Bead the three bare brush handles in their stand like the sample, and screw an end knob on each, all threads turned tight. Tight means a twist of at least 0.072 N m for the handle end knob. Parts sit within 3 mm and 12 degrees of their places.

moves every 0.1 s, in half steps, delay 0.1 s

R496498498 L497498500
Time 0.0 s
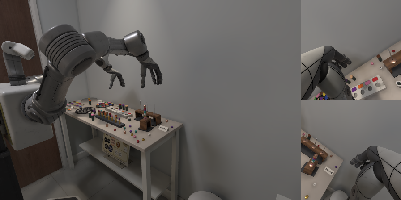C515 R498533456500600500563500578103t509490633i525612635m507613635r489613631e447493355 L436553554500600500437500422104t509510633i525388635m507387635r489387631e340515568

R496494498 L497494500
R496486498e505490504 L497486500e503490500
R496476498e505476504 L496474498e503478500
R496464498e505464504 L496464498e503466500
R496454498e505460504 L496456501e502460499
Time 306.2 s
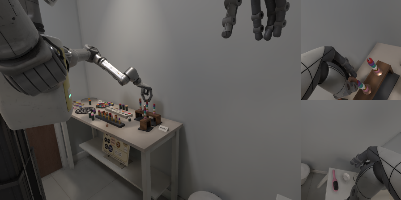C515 R550486338500600500591500541103t509490633i525612635m507613635r489613631e459447270 L492578536499600500406499467009t517461634i525436635m506436635r489454561e390491549

L498496501499504498500t499494498
Lt499494499i499503499
Lt499495499m500503499
Lt499496499i499502499m500502499
Lt500499500i500501500m500501500
L499498498500492500500t500500499i501500500m500499500e512498499
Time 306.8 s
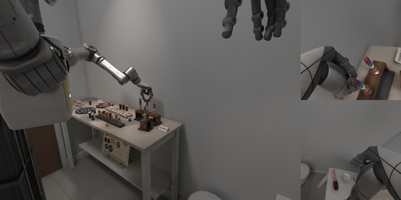C515 R550487338500600500591500541103t509490633i525612635m507613635r489613631e459447270 L492578537500600500403500477010t517462634i526436635m506436635r489454560e388490549

L499500498500456500500t500501500i500499500e520510500
L499500496498416501500i500499500m500499500
L500498497500396500500t500501500i500498500m500499500
L500498497501392502500t500503500i500497500m500497500e581526494
L500500497501392502500t499504500i500496500m500496500
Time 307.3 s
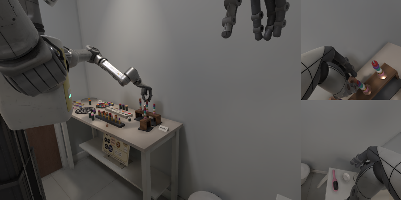C515 R550486338500600500591500541103t509490633i525612635m507613635r489613631e459448270 L492578537501600499426500433014t516464634i526434635m506434635r489454560e395494549

L500498497501394502500t500503500
L499498498502392503500e600526476
L499498498502392503500t500498500i500502500m501502500r500503511
L500498497502392503500t501496500i500505500m501505500e589522468
L499500498500400503500m500505500
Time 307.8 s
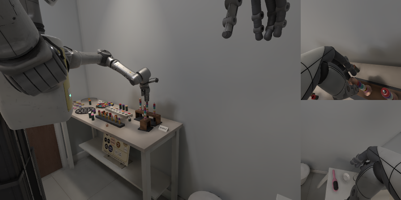C515 R550487338500600500591500541103t509490633i525612635m507613635r489613631e459447270 L493578537501600499516499401020t516467634i526431635m506430635r489455562e417500544

L499498498500438503500t500496499i499502499m500502499
Lt501487496i499506498m499506497r500499498
Lt502480493i498509497m499509496r500500497
L497498500500506500500t502478492i498511497m499511496r500500497
L497498500500542500500t502480492i498511496r500500497
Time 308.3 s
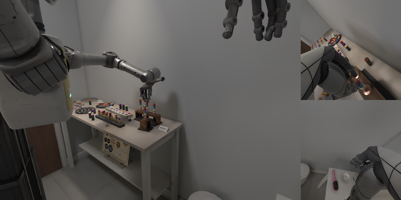C515 R550487338500600500591500541103t509490633i525612635m507613635r489613631e459447270 L493578536500600499558499419009t517461633i526436635m506436634r489456569e426503540

L497498500500584500500t501482493i498510496r500500497
L494498499502604499500t501485494i498508497m500508496r500500497e432474527
L493498500500608497500t500487496i499507498m501506497r500499497
L494498499499608498500t500489496i499506498r500499497
L496498501499608498500t499490497m500505498r500499497
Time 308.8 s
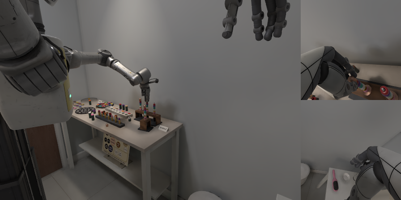C515 R550487338500600500591500541103t509490633i525612635m507613635r489613631e459447270 L493578536500600500493500400008t517460633i525436635m506436635r489456564e413499545

L496498501499608498500t499491497i499505498m500504498r500499497e413474514
L496498501499608498500t499491497
L496498501499608498500t499492498i499504499r500499499
L497496502498600497500t499494498i499503499m500503499
L497496502498564497500t500498500i500501500m500501500
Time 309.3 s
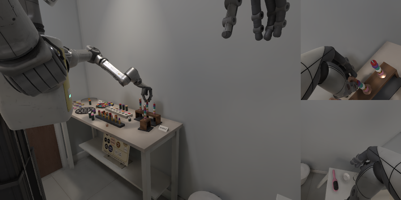C515 R550487338500600500591500541103t509490633i525612635m507613635r489613631e459448270 L492578536498600500413499451009t517461633i526436635m507436634r489454561e392492549

L498496501499516496500t500500499i500500499m500499500r500501500e499490498
L499498498499460498500t500501500i500499500
L499498498500416500500m500499500
L499498498500396500500t500501500i500499500m500499500
L500498497500392500500t500502500i500497500m500497500e578530493
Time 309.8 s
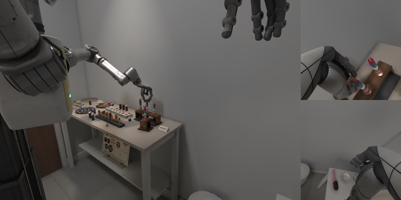C515 R550487338500600500591500541103t509490633i525612635m507613635r489613631e460447270 L492578537500600500414499448013t516463634i526435635m507434635r489455561e392492549

L500498497500392500500t500503500i500496500m500497500
L500498497501392502500i500497500e598524483
L499498498502392503500i500499500
L499498498502392503500t500499500m500501500r500501511e598522470
L499498498502392503500t500497500i500503500m500504500
